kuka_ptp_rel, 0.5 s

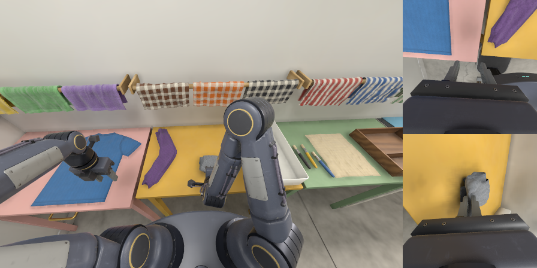R joints -36 52 6 144 -128 65 77, 363 -61 39, 75 -2 -66, 66 -2 75, 7. L joints -1 -7 -21 120 -25 61 -8, 290 360 172, -1 0 -100, 0 -100 0, 48. Torso joints 480. Base. Head -3 49. Camera 50 -3 691, 66 -3 -75, -5 -100 0

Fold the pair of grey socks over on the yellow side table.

R: PTP_REL {A1 0.17, A2 0.11, A3 0.05, A4 0.03, A5 0.02, A6 -0.36, A7 -0.09}
R: GRIP(25.5)
